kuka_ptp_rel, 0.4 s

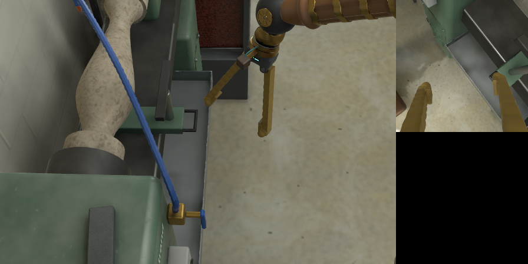R joints -61 24 98 22 51 75, 363 800 1006, -18 28 -94, 48 86 16, 140. Camera -454 775 2126, 56 9 -82, 6 -100 -7

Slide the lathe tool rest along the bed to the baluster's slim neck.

PTP_REL {A1 2.70, A2 1.54, A3 2.35, A4 12.48, A5 -6.95, A6 2.06}
